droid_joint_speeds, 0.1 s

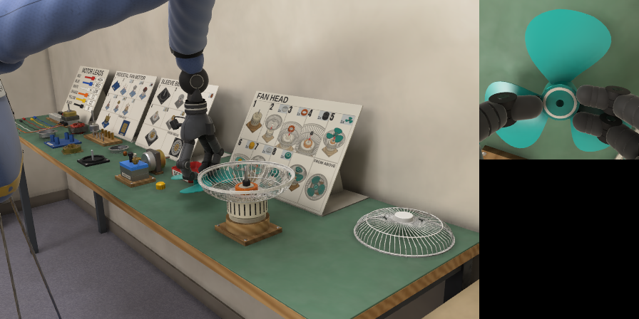R joints 113 34 -119 124 -67 7 140, 625 -143 78, 1 0 -100, 81 59 0, 31, tips 0 -28 159, 15 26 160, -15 25 161. Torso joints 625. Base. Camera 278 -1352 490, 34 90 -28, 93 -37 -4

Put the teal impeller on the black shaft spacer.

[0.31, 0.01, 0.14, 0.12, -0.10, 0.33, 0.13, 0.89, 0.000, 0.000, 0.000, 0.000, 0.000, 0.000, 0.000, 0.000, 0.000, -0.011, 0.000, 0.000, 0.00]
